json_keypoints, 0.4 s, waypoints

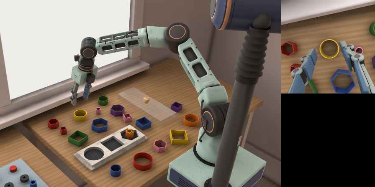R 672 114 112, 26 0 -97, 6 -100 2, 55. Base. Camera -429 892 970, 58 -62 -52, -70 -71 7
{"arm": {"points": [640.4, 114.4, 227.4, 669.2, 151.6, 110.7, 674.1, 76.3, 112.3]}, "base": [0.0, 0.0, 0.000]}

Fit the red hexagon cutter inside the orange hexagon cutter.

{"arm": {"points": [703.8, 138.4, 220.8, 747.0, 172.5, 107.7, 742.1, 97.2, 108.3]}, "base": [0.0, 0.1, 0.000]}
